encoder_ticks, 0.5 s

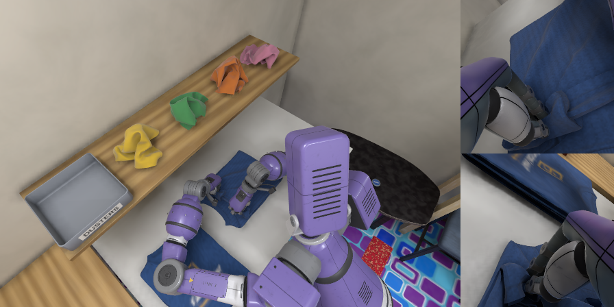R joints 83 35 -54 131 72 -80 -5, 368 4 813, -1 0 -100, 9 100 0, 1, tips 14 34 125, 21 49 125, 4 51 127, -13 47 121. L joints 112 37 -81 101 89 -57 -15, 514 4 814, 0 -1 -100, -23 97 -1, 1, tips 14 -37 125, 21 -54 126, 4 -52 126, -13 -48 122. Torso joints 289. Base. Camera 156 317 1826, 36 -42 -83, -76 -66 0
2989,2450,1436,3537,2864,1138,1990,1,14,34,125,21,49,125,4,51,127,-13,47,121,3323,2464,1122,3201,3064,1405,1873,1,14,-37,125,21,-54,126,4,-52,126,-13,-48,122,289,0,0,2048

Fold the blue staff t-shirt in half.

2988,2442,1431,3533,2856,1139,1993,1,17,55,115,20,44,121,4,52,123,-13,59,122,3319,2471,1123,3202,3065,1405,1866,0,18,-55,116,20,-46,121,4,-54,123,-13,-56,122,289,0,0,2048
